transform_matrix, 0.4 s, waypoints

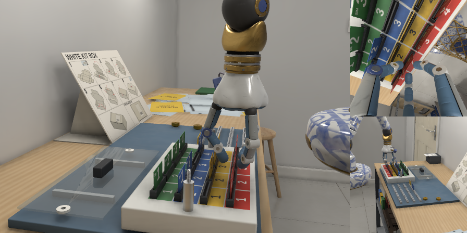R 377 239 104, 0 -2 -100, -100 0 0, 25, tips 0 -22 146, 18 10 146, -17 10 146. Base. Camera 360 818 298, 21 -95 -21, -97 -22 2
matrix: -0.001 -1.000 0.001 0.377 -1.000 0.001 -0.019 0.239 0.019 -0.001 -1.000 0.104; gripper: 0.025; thumb: 0.000 -0.022 0.146; index: 0.018 0.010 0.146; middle: -0.017 0.010 0.146
base: 0.000 0.000 0.000

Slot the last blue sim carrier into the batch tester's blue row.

matrix: -0.262 -0.965 0.000 0.392 -0.965 0.262 -0.017 0.192 0.017 -0.004 -1.000 0.160; gripper: 0.028; index: 0.019 0.011 0.146; middle: -0.018 0.011 0.147
